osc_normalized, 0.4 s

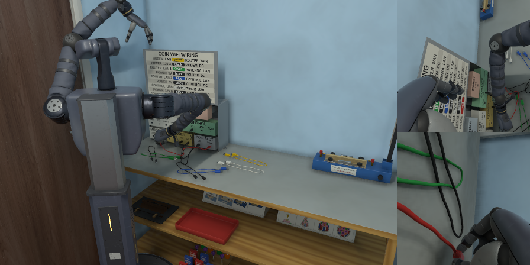R 644 -140 793, 70 10 -71, -14 99 0, 0, tips 15 36 124, 16 58 126, 6 43 71, -10 40 63, -21 39 56. L 424 -93 1450, 15 16 -97, -13 98 15, 96, tips 15 12 123, 21 -106 124, 4 -106 125, -13 -107 122, -28 -104 102. Base. Camera -1350 -373 1599, 94 -1 -35, -2 -100 -3

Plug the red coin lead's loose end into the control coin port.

[-0.258, -0.176, 0.438, -0.062, -0.010, -0.247, 1.00, 0.000, 0.000, 0.000, 0.002, -0.006, -0.001, 0.000, 0.001, -0.023, 0.001, 0.000, -0.021, -0.003, 0.004, -0.018, 0.000, 0.000, 0.000, 0.000, 0.000, 0.000, -1.00, 0.000, 0.000, 0.000, 0.000, 0.000, 0.000, 0.000, 0.000, 0.000, 0.000, 0.000, 0.000, 0.000, 0.000, 0.000, 0.000, 0.000, 0.000]
